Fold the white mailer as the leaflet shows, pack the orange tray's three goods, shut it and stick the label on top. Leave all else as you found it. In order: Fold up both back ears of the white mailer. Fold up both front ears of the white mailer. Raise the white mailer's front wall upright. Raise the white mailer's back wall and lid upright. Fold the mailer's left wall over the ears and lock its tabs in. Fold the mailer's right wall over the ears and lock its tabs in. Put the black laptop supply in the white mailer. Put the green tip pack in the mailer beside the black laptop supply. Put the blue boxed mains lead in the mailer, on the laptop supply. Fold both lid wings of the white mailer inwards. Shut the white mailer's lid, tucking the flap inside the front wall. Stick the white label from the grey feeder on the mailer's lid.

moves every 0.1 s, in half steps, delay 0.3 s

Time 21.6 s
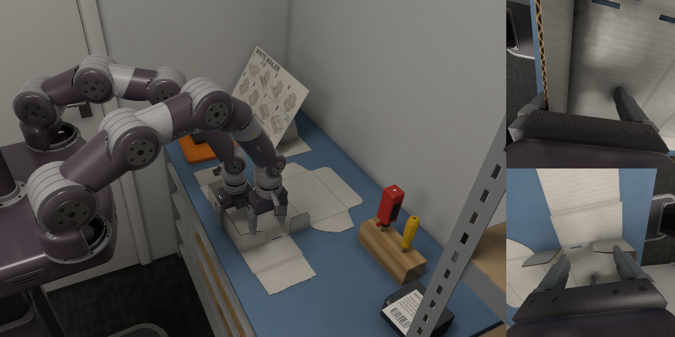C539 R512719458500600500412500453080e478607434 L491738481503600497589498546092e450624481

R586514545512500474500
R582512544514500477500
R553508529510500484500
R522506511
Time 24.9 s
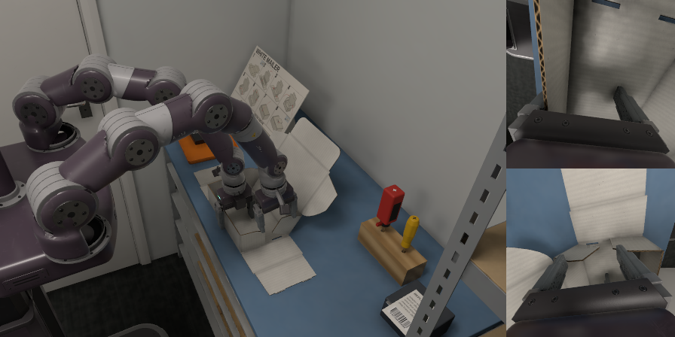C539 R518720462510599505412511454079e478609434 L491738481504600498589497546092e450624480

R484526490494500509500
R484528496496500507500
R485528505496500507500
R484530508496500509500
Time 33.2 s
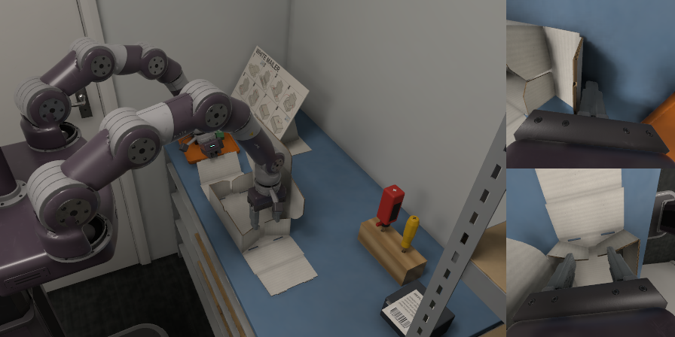C539 R510722463499600500412499453059e477610436 L474736536533589469465542584000e428627527

L511458478503500503500
L517456473503500503500
L520460468503500503500
L523464462503500503500
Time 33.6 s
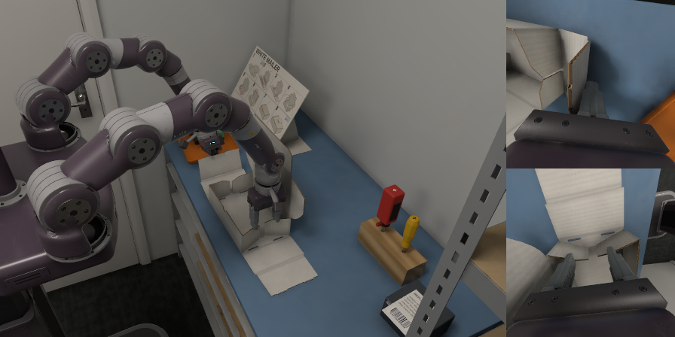C539 R510722463499600500412499453060e477610436 L475729532533590472463540584000e428620524

L524472458500500500500
L527478457496500499512
L526488459493502496500
L523496462489504495519
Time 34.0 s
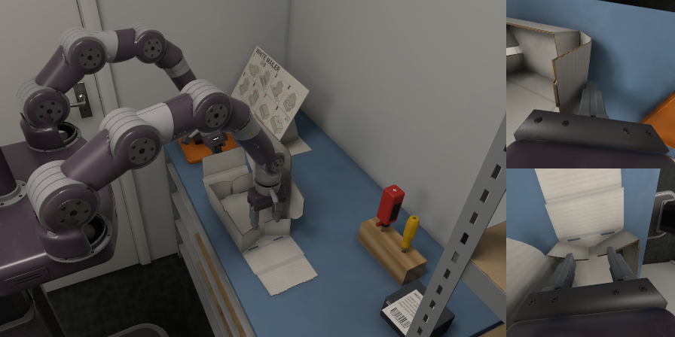C539 R510722463498600500412498453059e477610437 L478721525531591474463537585000e430611518

L522500468489502495500
L519500472491500496518
L519500474502500500500
L519504472513498505503
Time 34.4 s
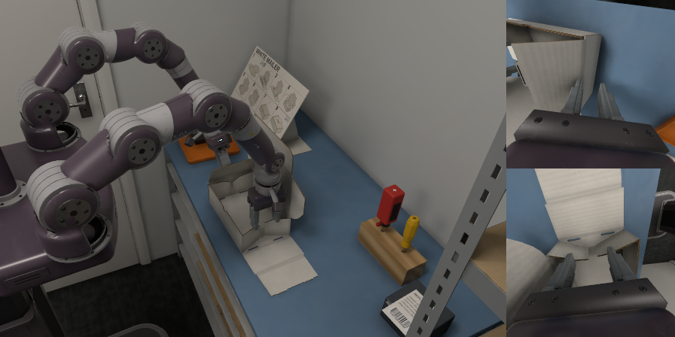C539 R510722463499600500412499453059e477610437 L483718517533589468465543583029e432609514

L517512473520496511500
L512522476525494514495
R498526489 L508530483531494518500
R499524485 L502536492533494518490
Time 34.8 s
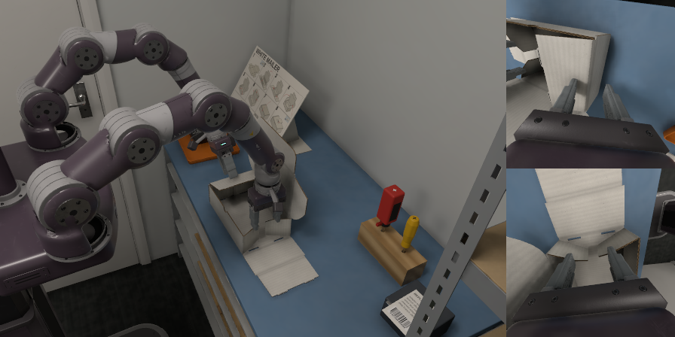C539 R511722463499600500412499453061e477610436 L486718512532591472464539585050e434609511

R502522484 L500536498532494514500
R502520482 L499534504531494509493
R502520484 L495532511526496502500
R501520488 L497522512520498492500
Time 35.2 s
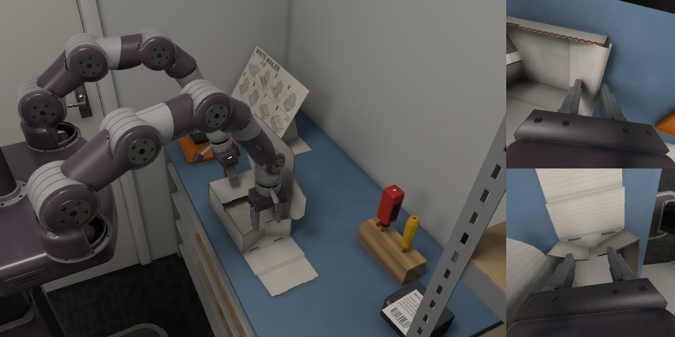C539 R511722462499600500412499452059e477610436 L487724510522597493457516589036e440608502

R501518488 L498518510515498489500
L498518510513498487495
R500518492 L496520509514500485500
Re506516501 L494524507512500482500e428556475
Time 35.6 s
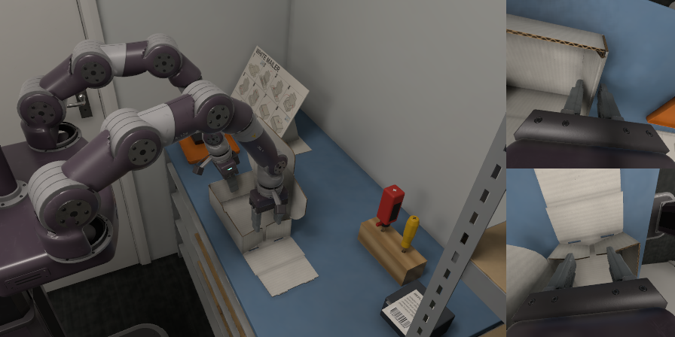C539 R512721461498600499412498452058e478610435 L486729511523597510454502589029e445610497

L493524504512500482500
L495514503509500488475
hold
L495504503
